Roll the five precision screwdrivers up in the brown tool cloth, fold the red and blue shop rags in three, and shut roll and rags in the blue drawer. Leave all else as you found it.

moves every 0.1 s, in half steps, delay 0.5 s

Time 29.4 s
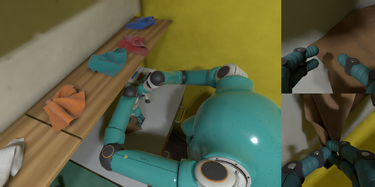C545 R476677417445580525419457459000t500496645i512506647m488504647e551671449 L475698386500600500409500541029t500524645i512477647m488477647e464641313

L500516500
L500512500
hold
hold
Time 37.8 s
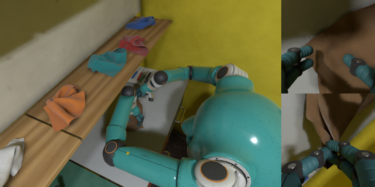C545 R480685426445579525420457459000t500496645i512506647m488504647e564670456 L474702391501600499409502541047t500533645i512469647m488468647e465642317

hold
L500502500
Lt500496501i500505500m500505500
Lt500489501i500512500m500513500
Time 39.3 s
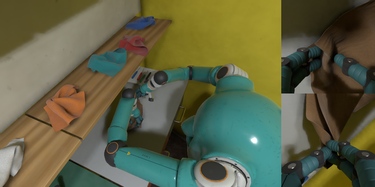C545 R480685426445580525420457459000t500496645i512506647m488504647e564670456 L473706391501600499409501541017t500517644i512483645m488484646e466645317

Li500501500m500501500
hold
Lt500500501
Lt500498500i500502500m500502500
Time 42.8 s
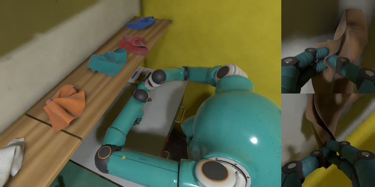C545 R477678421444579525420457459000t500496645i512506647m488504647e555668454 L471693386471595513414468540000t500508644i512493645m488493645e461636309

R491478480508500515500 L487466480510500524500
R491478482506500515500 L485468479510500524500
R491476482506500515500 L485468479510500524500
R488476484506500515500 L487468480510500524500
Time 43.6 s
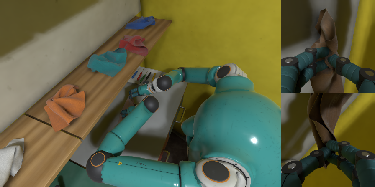C545 R474668413429562532431445454000t500496645i512506647m488504647e549667451 L465679378443577527429437532000t500508644i512493645m488493645e458629300

R482474487506500513500 L470460485509500522500e498476477
R482470489506500513500 L470456485511500522500
R481474491506500513500 L468456487511498520500
R480472497506500515500 L467458491509498520500
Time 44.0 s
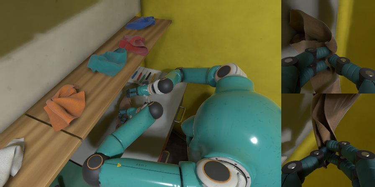C545 R471663410423553535437440451000t500496645i512506647m488504647e545666449 L461671374430564532442423527000t500508644i512493645m488493645e457624296

R479474503506500515500 L466460497509500522500
R477474504506500515500e495484505 L465460501509500520500
R479476505506500513500 L467462503509500518500
R485480504506500511500 L473468502506500515500
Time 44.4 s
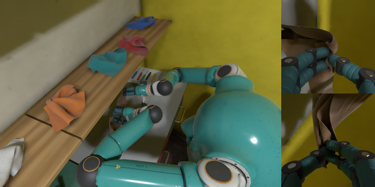C545 R467657407418544537443437448000t500496646i512506647m488504647e541664447 L454661371421549536455413521000t500508644i512493645m488493645e457618291

R489488502503500507500 L482480501505500509500
R494494501501500504500 L492490501503500505500
R498498500
Lm500502500
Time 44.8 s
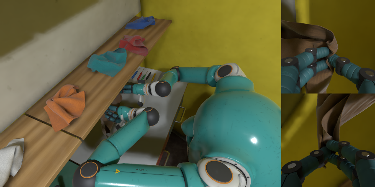C545 R462651407414533539450433445000t500496646i512506647m488504647e539662447 L447652370415535539468406514000t500508644i512494645m488493645e457615286

hold
hold
Lt500497499
hold
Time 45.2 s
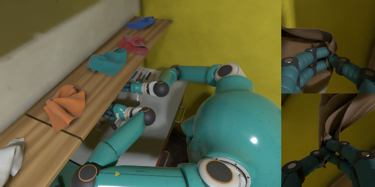C545 R459647408412527540454432444000t500496646i512506647m488504646e539660447 L442647370412527540476404511000t500508644i512494645m488493645e457614284

hold
Lm500503499
hold
hold
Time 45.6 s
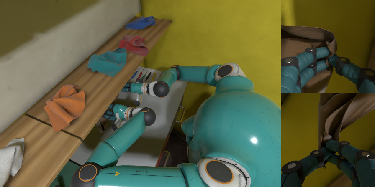C545 R459647408412527540454432443000t500496646i512506647m488504646e539660447 L443647370412526540476404511000t500508644i512494645m488494646e457614284

Li500502500
hold
hold
Li500503499
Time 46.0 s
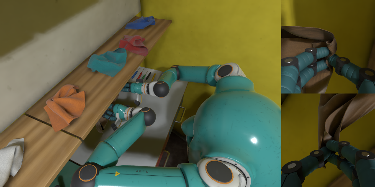C545 R459647408412527540454432443000t500496646i512506647m488504646e539660447 L443647370412526540476404511000t500508644i512493645m488494646e457614284

hold
hold
hold
hold
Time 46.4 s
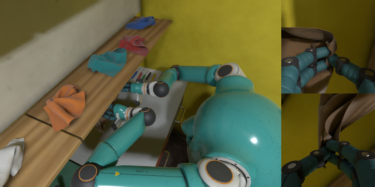C545 R459647408412527540454432443000t500496646i512506647m488504646e539660447 L443647370412526540476404511000t500508644i512493646m488494646e457614284

hold
hold
hold
R543504487 L538504480e501494506
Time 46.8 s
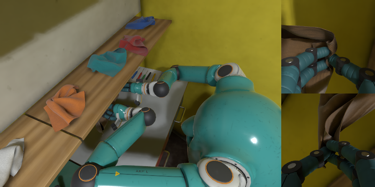C545 R459647408412527540454432443000t500496646i512506647m488504646e539660447 L443647370412526540476404511000t500508644i512494646m488494646e457614284

R577508474 L569508460e502486512
R560506479 L556506468e502488512
R513502496 L511502492e501488504
R439502527 L439502529e502482490
R389500549 L391500551e501484484
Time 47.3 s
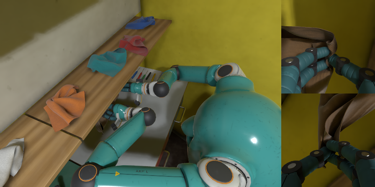C545 R459647408412527540454432443000t500496646i512506647m488504646e539660447 L443647370412526540476404511000t500508644i512494646m488494646e457614284

R414500541 L413498539
R476498512 L476498510
R559498471 L559498473
R609498449e500518488 L609500449e505480521
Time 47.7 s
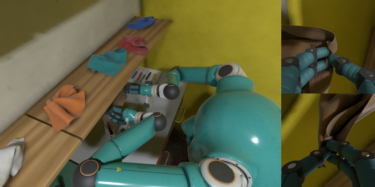C545 R470648404412526540454432443000t500496646i512506647m488504646e540662447 L452648365412526540476403511000t500508644i512494646m488494646e458612286

R585502461e498512489 L586500459e506472525
R522500491 L522498491e502482511
R441502529 L441504529e500494488
R391500551 L391502551e499496482
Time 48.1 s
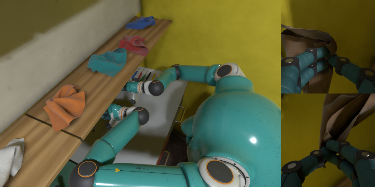C545 R455649411412527540453432444000t500496646i512506647m488504646e540660449 L437649372412527540476404511000t500508644i512494646m488494646e458610285

R415500539 L415498537
R471500514
R520496491 L520494491500502500500
R542498480 L541498482
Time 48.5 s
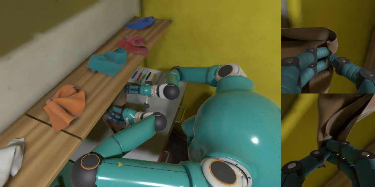C545 R470648404412526540454432443000t500496646i512506647m488504646e540662447 L452648365412526540476404511000t500508644i512494646m488494646e458607288

R531502485 L529500486
L509502495
hold
L500500500
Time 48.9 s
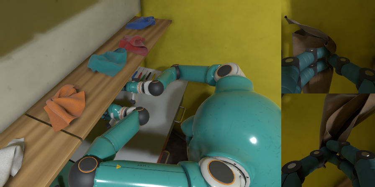C545 R454649411412527540453432444000t500496646i512506647m488504646e540660449 L436649372412527540476404511000t500508644i512494646m488494646e458606285

hold
hold
hold
hold
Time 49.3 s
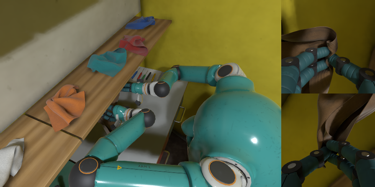C545 R460649408412527540454432443000t500496646i512506647m488504646e540661448 L442648369413527540476404511000t500508644i512494646m488494646e458607285

hold
hold
hold
hold
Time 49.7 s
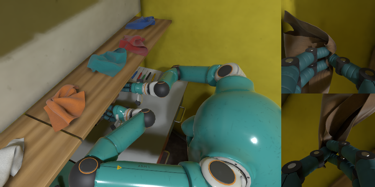C545 R460649409412527540454432443000t500496646i512506647m488504646e540661448 L442648369412527540476404511000t500508644i512494646m488494646e458607285

hold
hold
hold
hold
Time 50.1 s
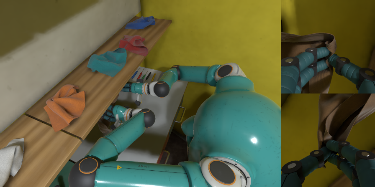C545 R460649409412527540454432443000t500496646i512506647m488504646e540661448 L442648369412527540476404511000t500508644i512494646m488494646e458607285

hold
hold
hold
hold
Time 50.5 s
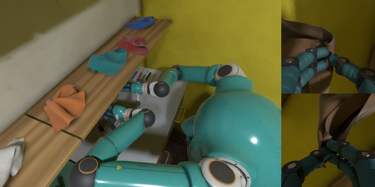C545 R460649409412527540454432443000t500496646i512506647m488504646e540661448 L442648369412527540476404511000t500508644i512494646m488494646e458607285

hold
hold
hold
hold
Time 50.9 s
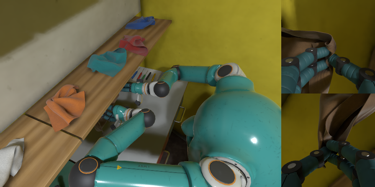C545 R460649409412527540454432443000t500496646i512506647m488504646e540661448 L442648369412527540476404511000t500508644i512494646m488494646e458607285

hold
hold
hold
hold
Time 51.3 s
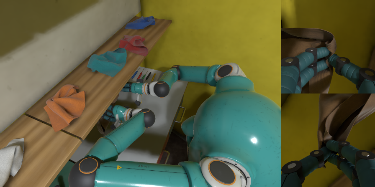C545 R460649409412527540454432443000t500496646i512506647m488504646e540661448 L442648369412527540476404511000t500508644i512494646m488494646e458607285

hold
hold
hold
hold
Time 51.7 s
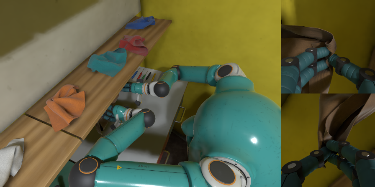C545 R460649409412527540454432443000t500496646i512506647m488504646e540661448 L442648369412527540476404511000t500508644i512494646m488494646e458607285

hold
hold
hold
hold
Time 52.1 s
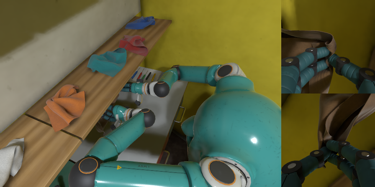C545 R460649409412527540454432443000t500496646i512506647m488504646e540661448 L442648369412527540476404511000t500508644i512494646m488494646e458607285

hold
hold
hold
hold
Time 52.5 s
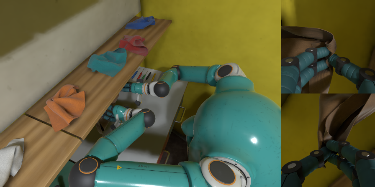C545 R460649409412527540454432443000t500496646i512506647m488504646e540661448 L442648369412527540476404511000t500508644i512494646m488494646e458607285

hold
hold
hold
hold
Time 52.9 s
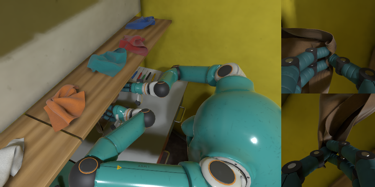C545 R460649409412527540454432443000t500496646i512506647m488504646e540661448 L442648369412527540476404511000t500508644i512494646m488494646e458607285

R502512498497500493500 L502512500497500495500
R502526498494500489500 L502526498494500489500
R504542499493500483500 L504542499493500483500e498506500
R506550499491500478500 L504552499491500478500e498508500
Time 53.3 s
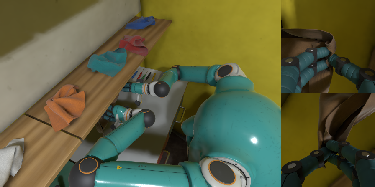C545 R460649409412527540454432443000t500496646i512506647m488504646e540661448 L442648369412527540476404511000t500508644i512494646m488494646e458607285

R507554497489500478500 L506554499490500476500
R507554497489500478500 L507554497490500476500
R511550494489500478500 L511552494489500478500
R518546491491500478500e505510495 L518548491489500480500
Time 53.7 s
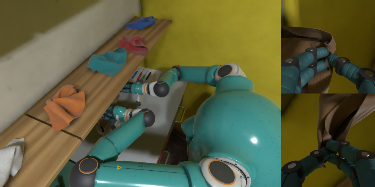C545 R460651408413531539451433445000t500496645i512506647m488504647e540662448 L442651369414531540472405513000t500508644i512494646m488494646e458607285

R526542488493500483500e507512495 L528542488491500482500
R535538485492500485500e509516495 L535538485492500485500
R539538482492500485500 L539538482494500485500
R539536482494500485500 L539534482494500485500e500508502
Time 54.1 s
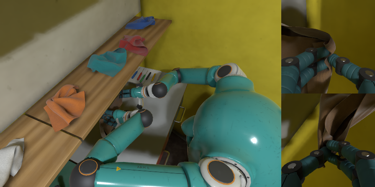C545 R462663408420547536440438450000t500496645i512506647m488504647e542666446 L444663369420547537457412519000t500508644i512494646m488494646e458610285

R539536482494500485500 L539536482492500487500e499508506
R539536482492500485500 L539536482492500487500e499512506
R541532482492502485500 L540534480492500485500e497514504
R544526479494500487500 L542528480494500485500e497512504
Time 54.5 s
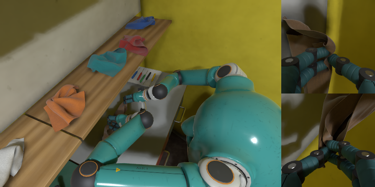C545 R467673405427560533432443453000t500496645i512506647m488504647e543669445 L450673366427560533445420525000t500508644i512494646m488494646e457613286

R544526477494500487500e501496504 L544526481494500485500e499512504
R544526479492500485500e493468521 L546524479494500487500e501512506
R544526481492500485500e490460525 L546526479494500487500e501512506
R544528481492500485500e491472519 L544530479492500485500
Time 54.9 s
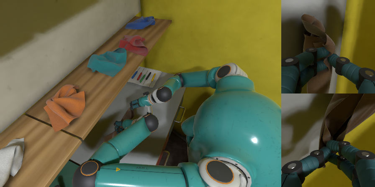C545 R476680401434569530426449456000t500496645i512506647m488504647e546673443 L458680362434569530437427529000t500508644i512494646m488494646e457615286

R535518485496500489500e492480511 L533518485494500489500
R524514490497500491500e497488506 L524514490495500491500
R513508496e500494502 Lt500497499
R504502499498500498500 L504502499
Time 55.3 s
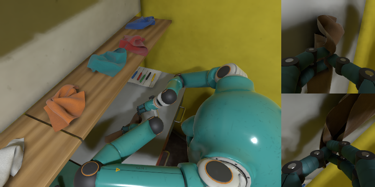C545 R486686397441576527422454458000t500497645i512506647m488504647e546672444 L468686358441576527430436532000t500508644i512494646m488494646e457618287

hold
hold
hold
L500504500499500496500
